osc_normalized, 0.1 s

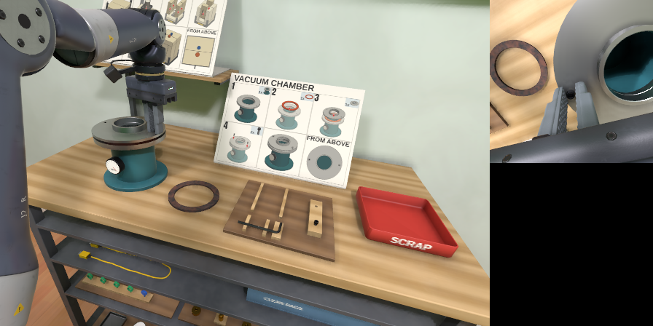R 549 -46 160, -1 -1 -100, 39 92 -1, 13. Base. Camera -45 -267 405, 88 -2 -48, 2 -100 8

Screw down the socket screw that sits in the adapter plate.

[-0.001, 0.002, -0.003, 0.000, 0.001, -0.055, 0.99, 0.000, 0.000, 0.000]
